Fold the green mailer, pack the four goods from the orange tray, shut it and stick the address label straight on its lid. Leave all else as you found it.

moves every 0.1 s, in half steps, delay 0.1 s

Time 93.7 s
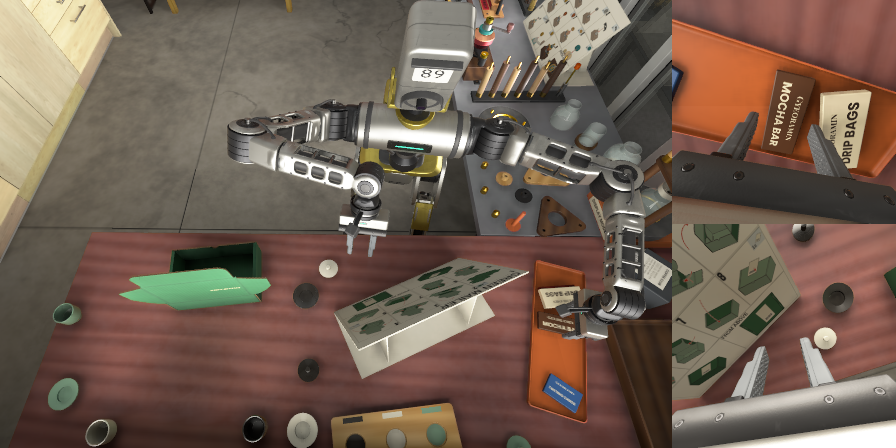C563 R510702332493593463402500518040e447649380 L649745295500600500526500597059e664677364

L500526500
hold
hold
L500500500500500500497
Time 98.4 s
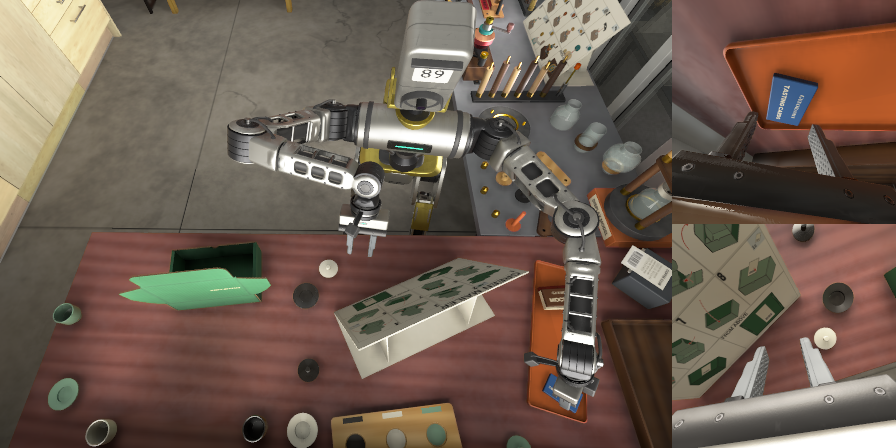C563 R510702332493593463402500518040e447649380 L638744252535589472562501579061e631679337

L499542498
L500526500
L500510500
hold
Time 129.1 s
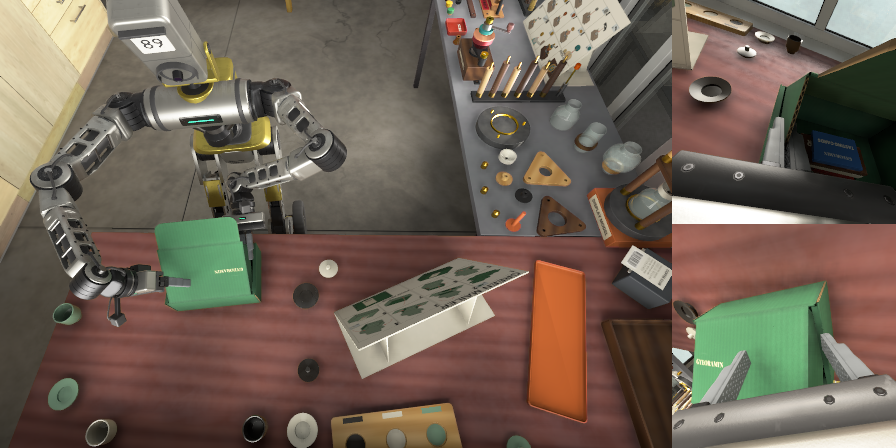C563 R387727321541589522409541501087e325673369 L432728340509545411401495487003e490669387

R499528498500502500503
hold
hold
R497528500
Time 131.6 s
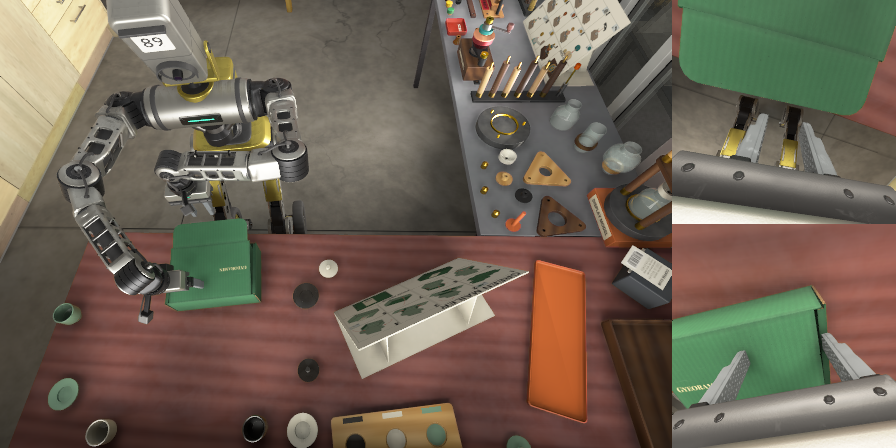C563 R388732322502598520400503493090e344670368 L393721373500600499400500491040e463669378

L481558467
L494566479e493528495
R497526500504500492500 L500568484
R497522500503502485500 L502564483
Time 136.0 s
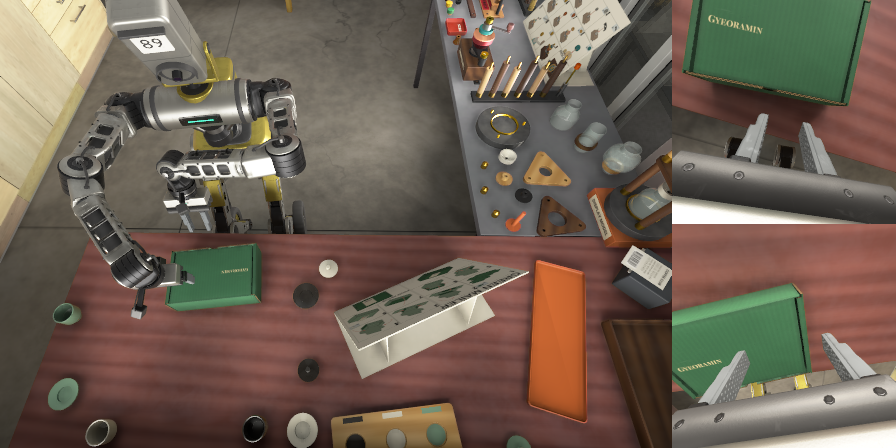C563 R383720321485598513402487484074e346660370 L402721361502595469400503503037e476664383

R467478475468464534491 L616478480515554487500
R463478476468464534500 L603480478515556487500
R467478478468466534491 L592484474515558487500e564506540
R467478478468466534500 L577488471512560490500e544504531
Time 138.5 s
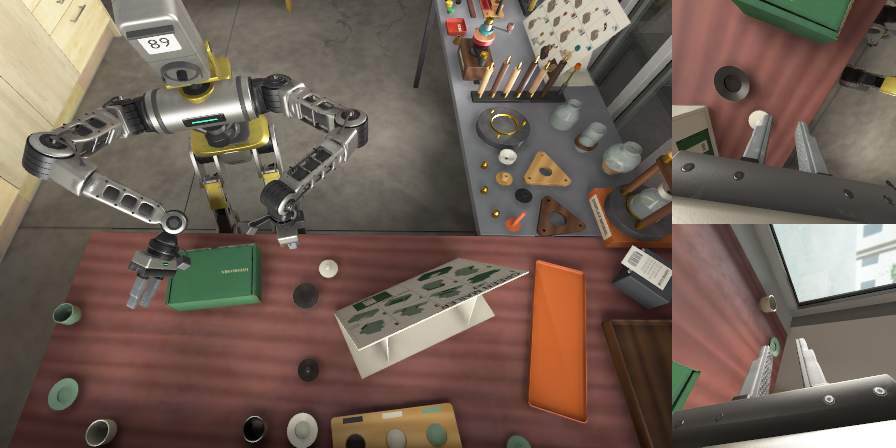C563 R380704301464534413484406470030e342647369 L469712349500600500479500598030e508669409

B502500555
L501502502 B502500560
R501500502 B502500565
B502500570
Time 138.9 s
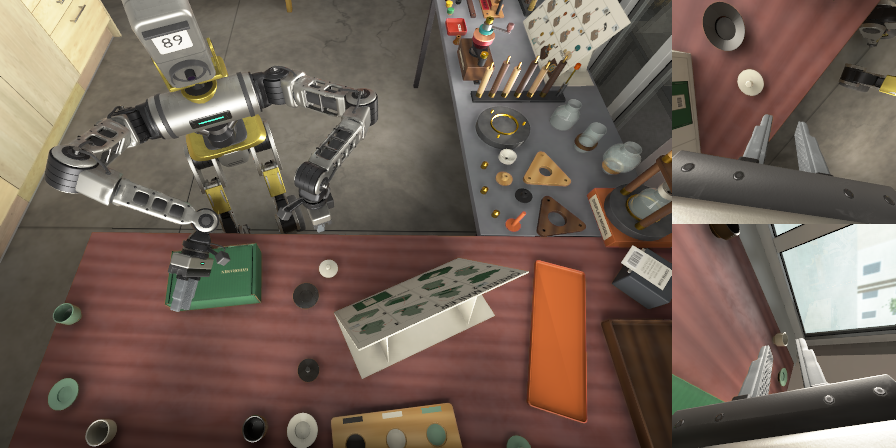C563 R409704299480534408490406467030e359647360 L488712363500600500462500592030e516669429

R500500500500498500500 B502500574
B502500577
B503501579
R501500502 B503501581
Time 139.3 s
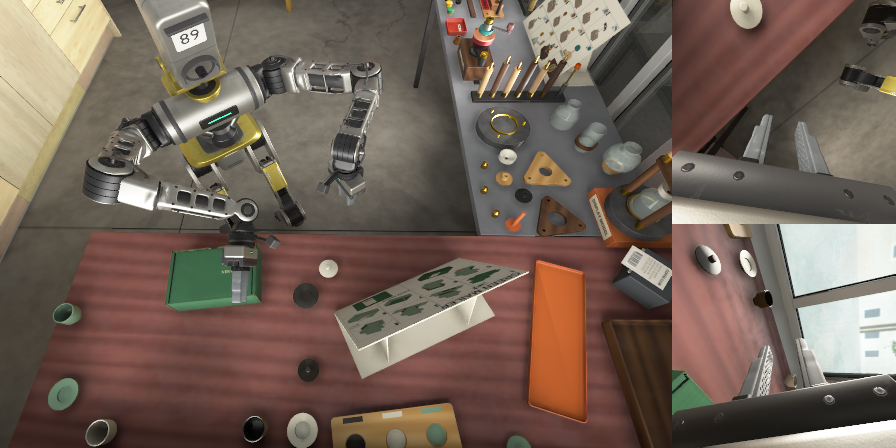C563 R446704305503534406498406466030e383647353 L507712386500600500441500581030e520669456

L503500500 B503500582
B502500583
B502500583
B502500582
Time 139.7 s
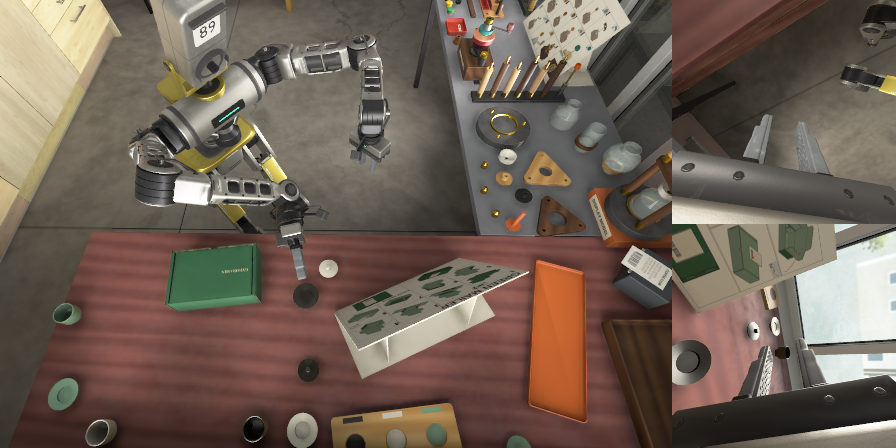C563 R483704322526534410507406466030e411647352 L522712415500600500423500564030e516669486

B503500580
B503500578
B503500576
B502500573
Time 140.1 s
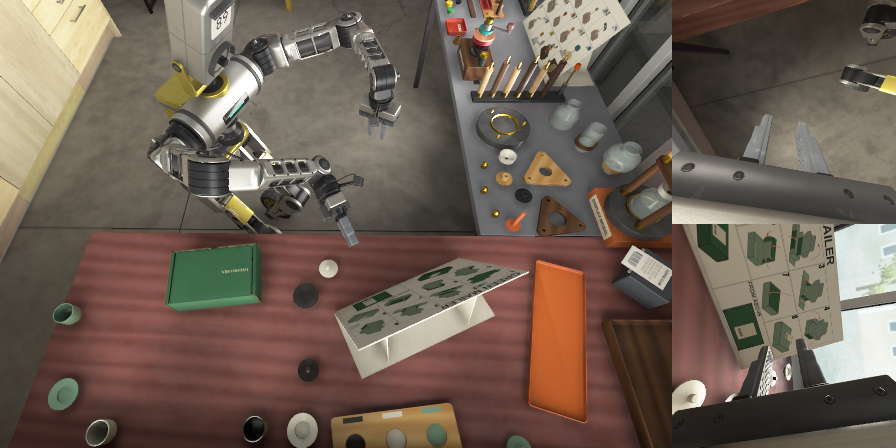C563 R513704345547534418514406469030e436647357 L529712445500600500410500543030e507669513

B502500568
L499500498 B502500563
B502500558
B501501553
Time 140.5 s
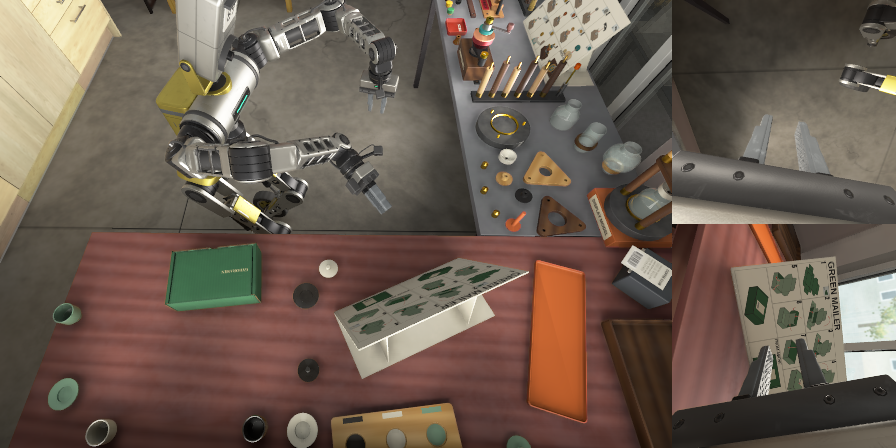C563 R533704369562534429520406472030e455647366 L529712470500600500403500525030e494669532

R499500498 B501501547
B501500541
R500500497 B501499534
L500500497 B501500526
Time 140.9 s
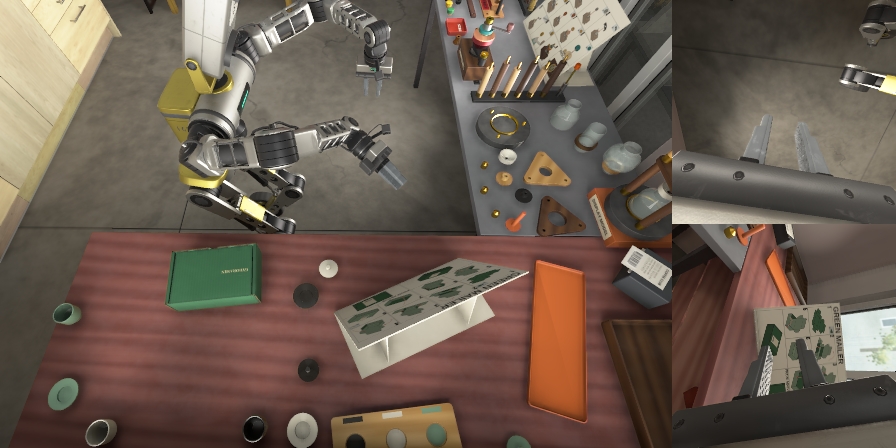C563 R543704387571534438524406475030e466647373 L527712487500600500401500512030e484669544

B501500519
R499500498 B501500512
R497500497500502500500 L502500499
B504500501
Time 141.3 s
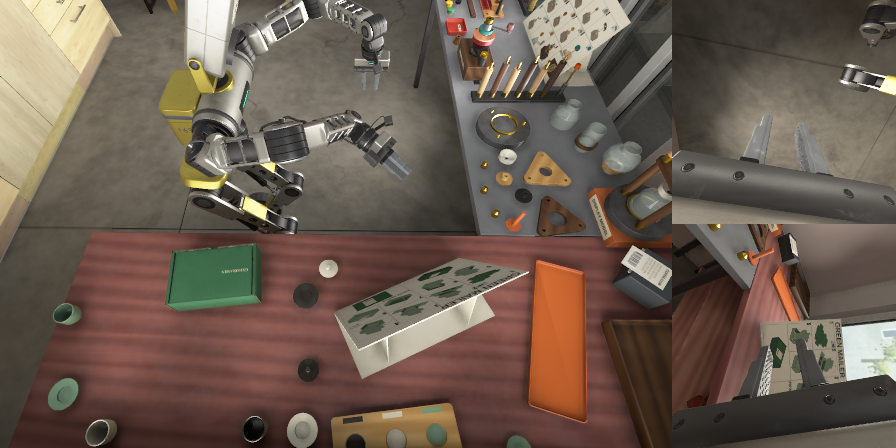C563 R546704392573534440524406476030e470647376 L526712492500600500400500508030e480669547

B511500500
R503502500 B521500500
B529500500
B537500500
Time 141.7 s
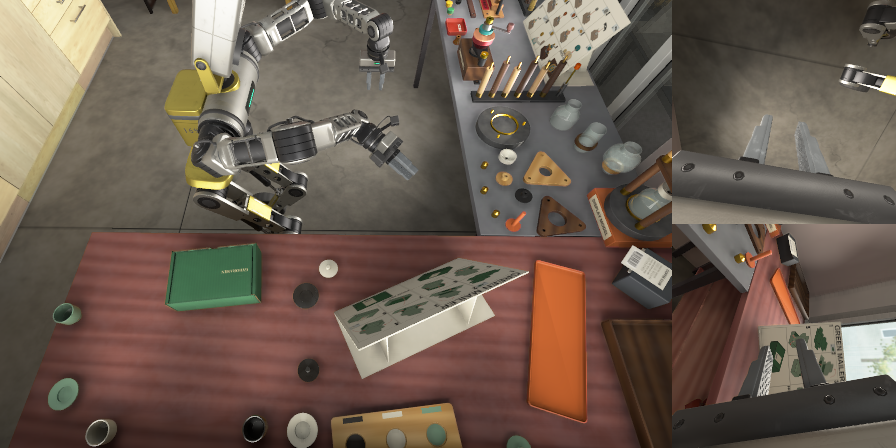C563 R554704391572534440524406476030e478647375 L534712491500600500400500508030e489669546

L500500500 B544500500
B550500500
B555500500
B560500500
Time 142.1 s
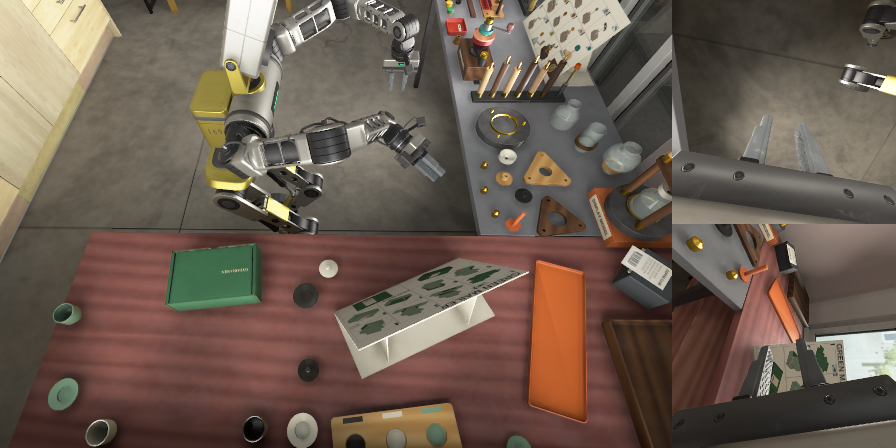C563 R575704390572534440524406476030e499647373 L555712489500600500400500508030e510669544

B564500501
B567500501
B569500500
B570500500
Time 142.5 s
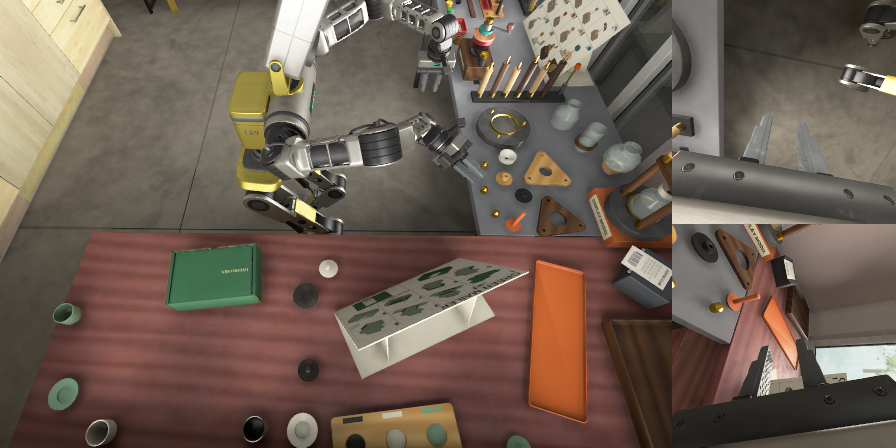C563 R605704388573534440524406476030e528647371 L584712487500600500400500508030e539669542

B570500500
B568500500
B566500500
B563500500
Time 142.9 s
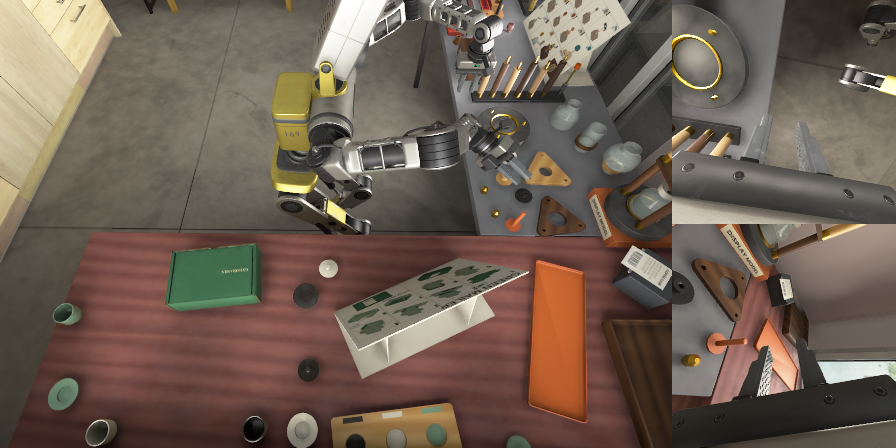C563 R635704385572534440524406476030e558647369 L614712484500600500400500508030e569669539

B559500500
B553500501
B547500501
B541500500
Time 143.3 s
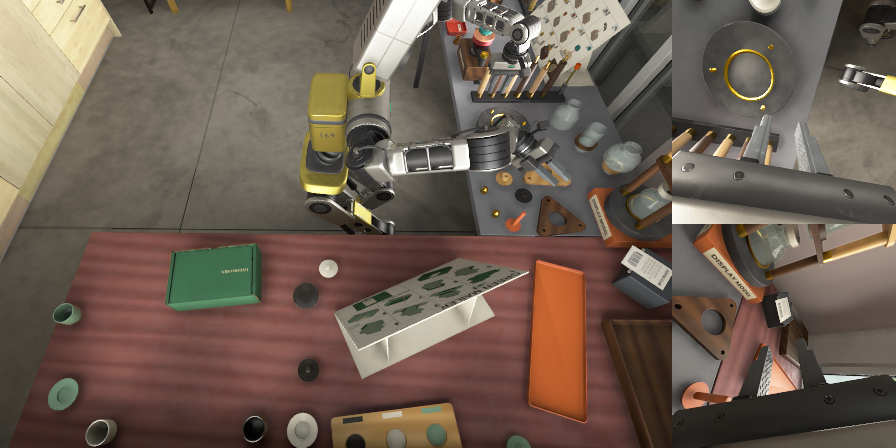C563 R656704384573534440525406476030e577647367 L636713483500600500400500508030e588669538

B534500500
B526500500
B517500500
B509500500
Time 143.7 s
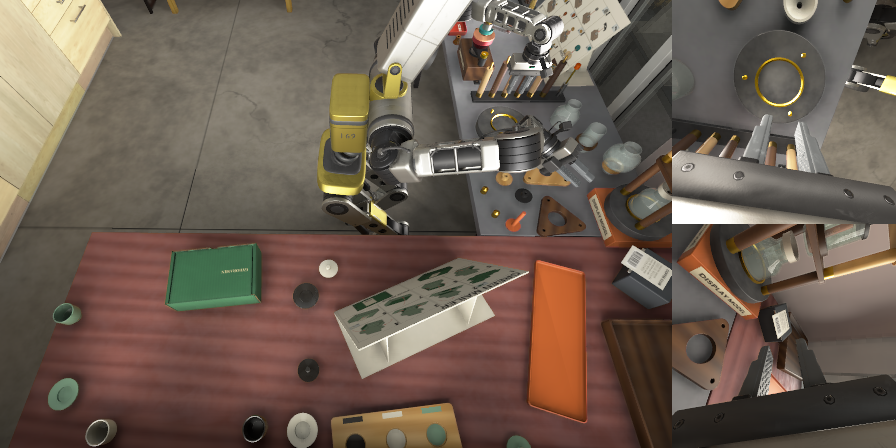C563 R671704382573534440525406476030e594647366 L650713482500600500400500508030e604669537

hold
hold
hold
hold
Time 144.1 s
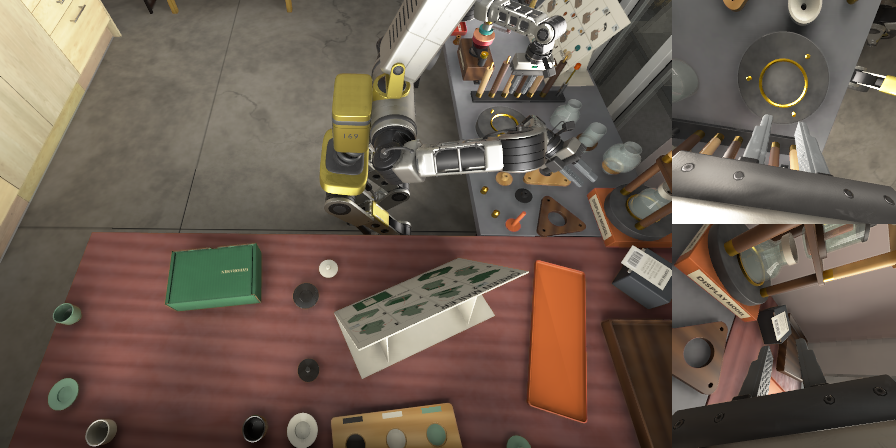C563 R671704382573534440524406476030e595647366 L650712482500600500400500508030e605669537

hold
R522512464
R544524428e502538452
R553532410500502500500e502548446
R551530411e500540459
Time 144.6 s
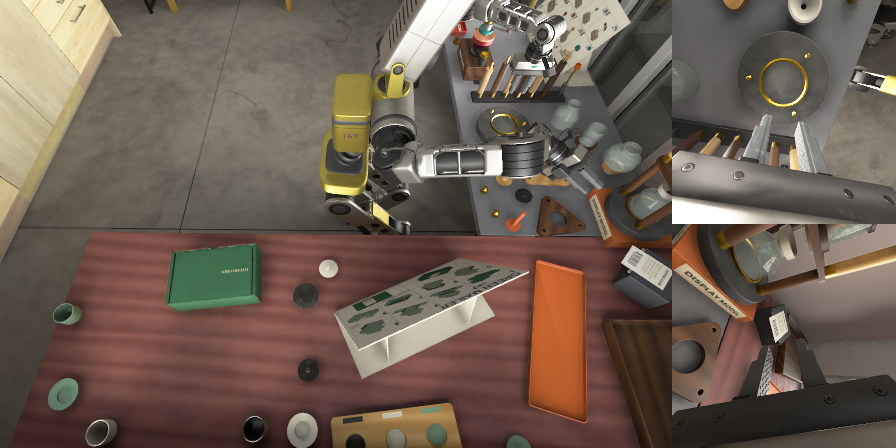C563 R677707372572534440524406476030e595653359 L650712482500600500400500508030e605669537

R551528417
R551532417500502500500
R549544424
R546558434
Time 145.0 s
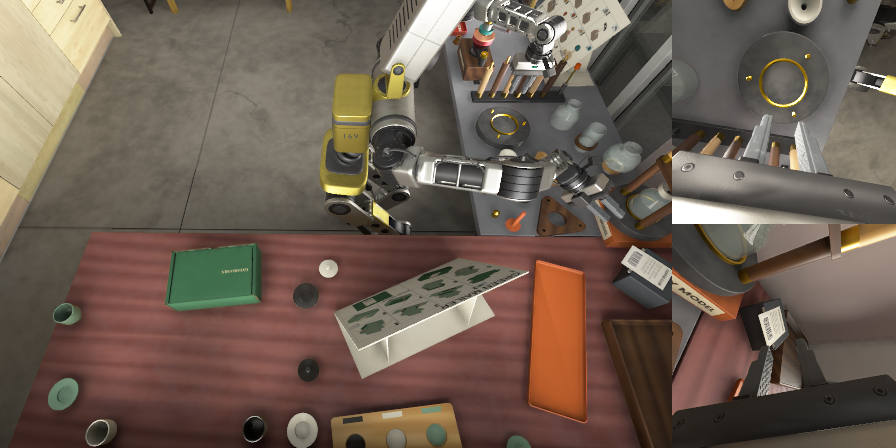C563 R689714354571534439524406476030e597661354 L650712482500600500400500508030e605669537

R543574449
R537580467
R523554484
R507518496
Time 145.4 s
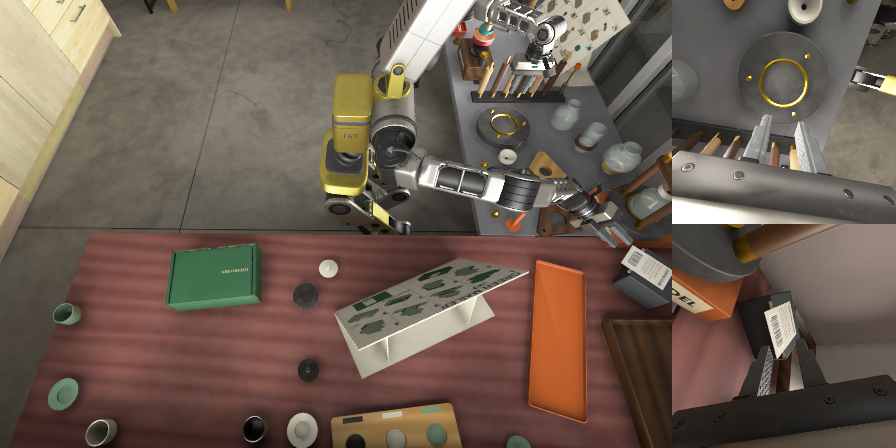C563 R697730343571534439524406476030e601673356 L651712482500600500400500508030e605669537

hold
R500500503
R503502500
R515508490
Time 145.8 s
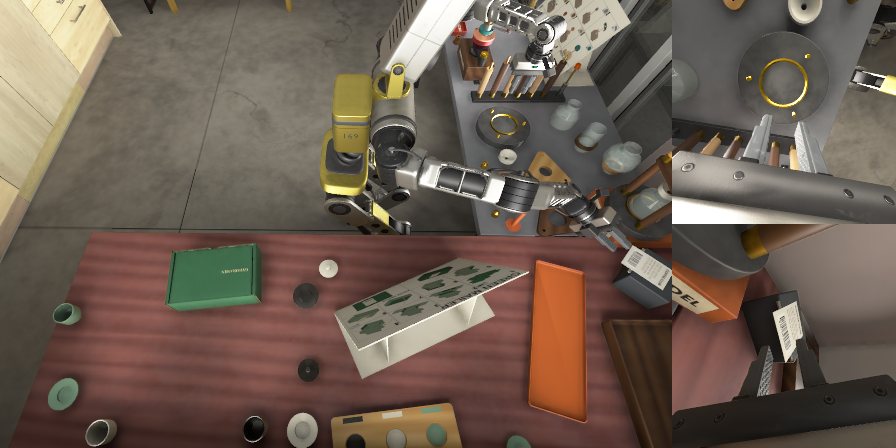C563 R698730343571534439524406476030e601674356 L650712482500600500400500508030e605669537

R526514478
R531516472
R529512476500500500484
R520500486
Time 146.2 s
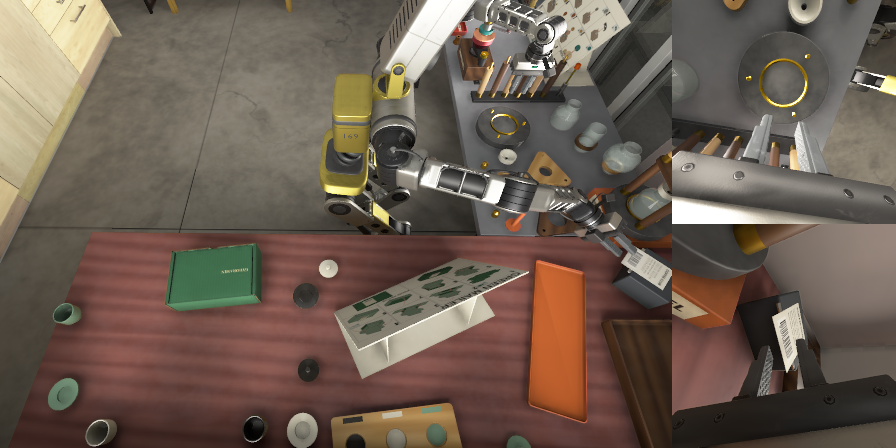C563 R703733339571534439524406476030e603680360 L650712482500600500400500508030e605669536

R506490495
R500490500
hold
hold
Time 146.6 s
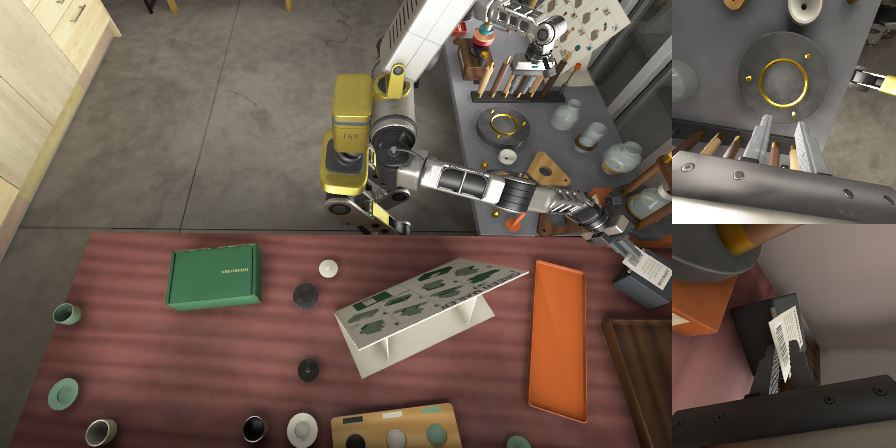C563 R705732338571534439524406476014e603680360 L650712482500600500400500508030e605669537

R500498500500500500486
hold
hold
hold
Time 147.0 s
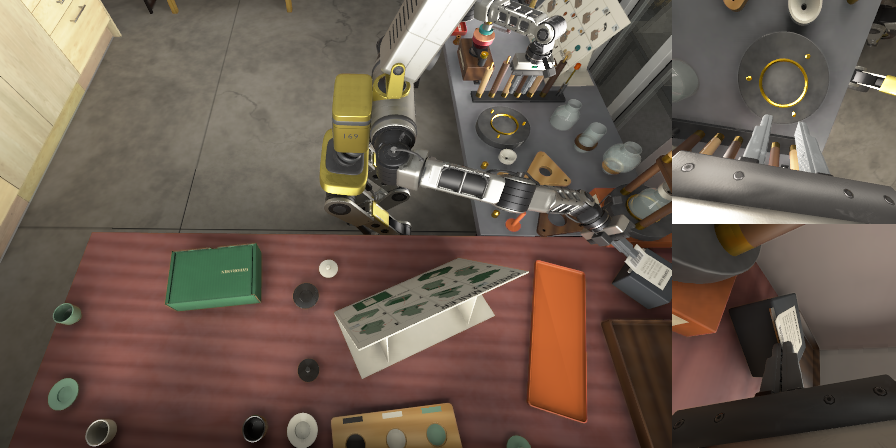C563 R705732338571534439524406476000e603679360 L650712482500600500400500508030e605669537

hold
hold
hold
R500490500
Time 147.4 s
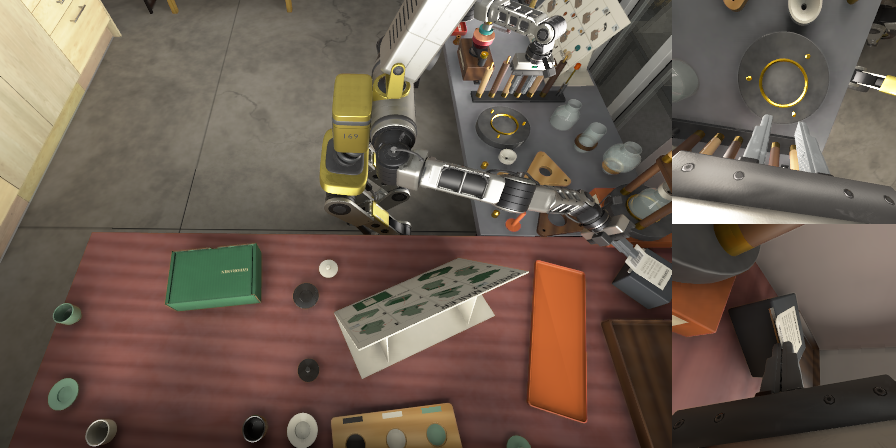C563 R705732338571534439524406476000e603679360 L650712482500600500400500508030e605669537

R498472501
R497428503
R489396506
R463404530
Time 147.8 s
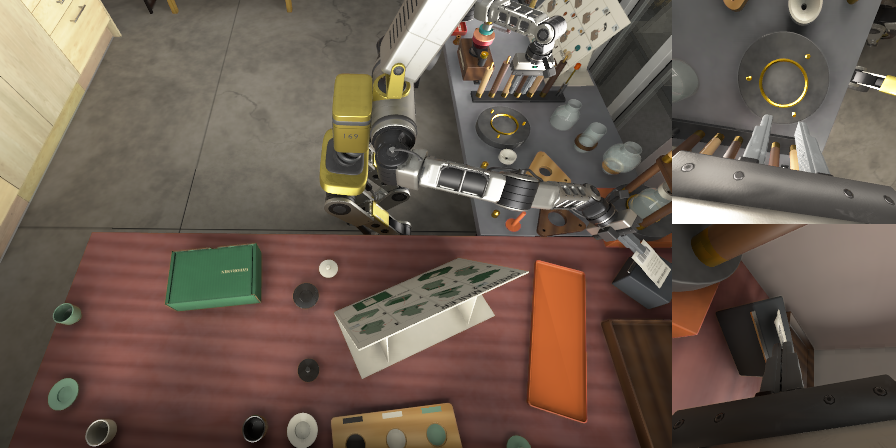C563 R704718338571534439524406476000e600670357 L650712482500600500400500508030e605669537

R432438559
R413464574
R408476580500498500500
R414486591500490500500
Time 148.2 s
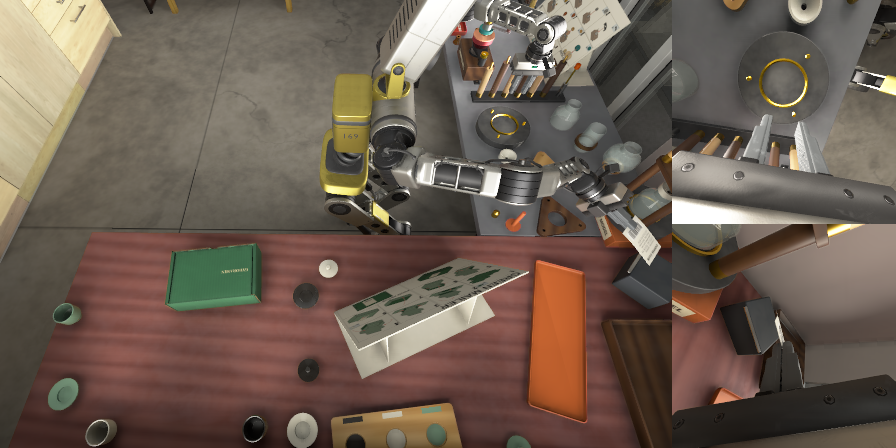C563 R687708353572534440524406476000e593656352 L650712482500600500400500508030e605669537

R424494603502482499500
R435500610502476499500
R443502614500470500500
R446502617501468502500
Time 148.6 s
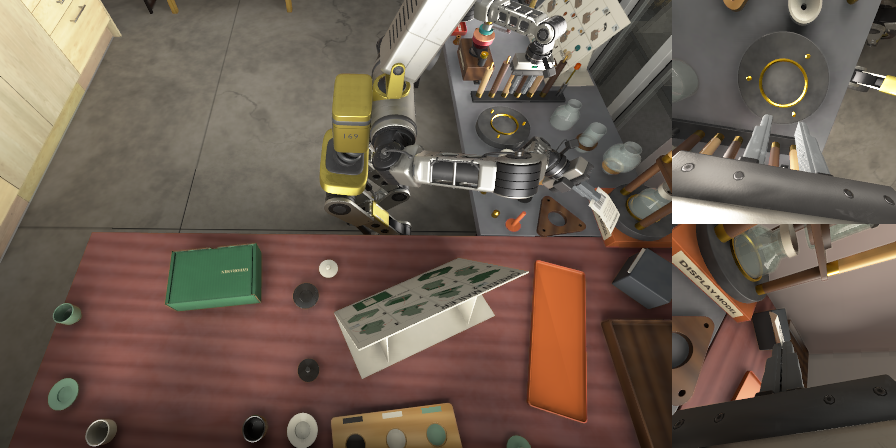C563 R672707377582534453528406480000e590649353 L650712482500600500400500508030e605669536

R447502618501466502500
R447502618500466500500
R446504617500466500500
R446502617500466500500
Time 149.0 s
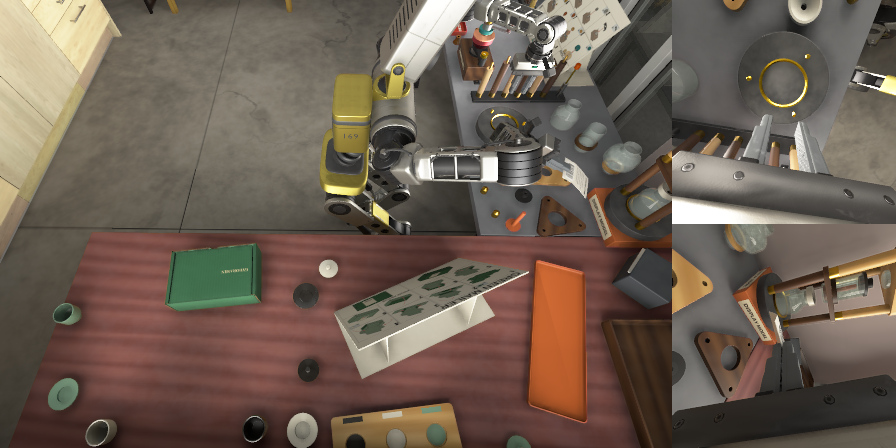C563 R660707402591534476532406488000e592646360 L650712482500600500400500508030e605669536

R446502614500466500500
R446502614500466500500
R449502609500468500500
R469500567500480500500
